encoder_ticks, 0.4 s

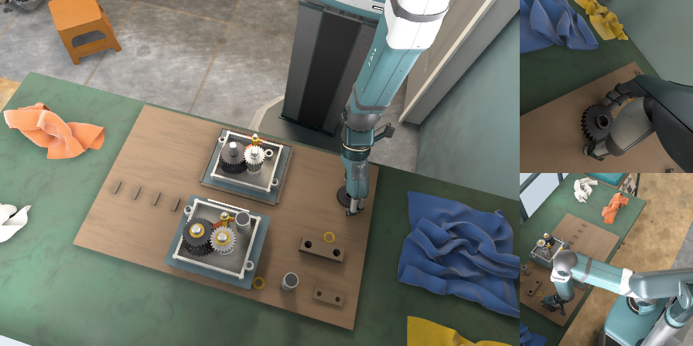R joints -24 61 118 -35 0, 486 206 35, -1 0 -100, 92 40 -1, 67, tips 15 5 124, 24 88 125, 6 88 125. Torso joints 781. Base. Camera 864 81 858, -38 -13 -92, -38 93 3
1776,2740,3389,1646,2053,67,15,5,124,24,88,125,6,88,125,781,0,0,2048

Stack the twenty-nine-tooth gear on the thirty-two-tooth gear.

1777,2749,3385,1635,2052,61,15,10,124,24,83,125,6,82,125,781,0,0,2048
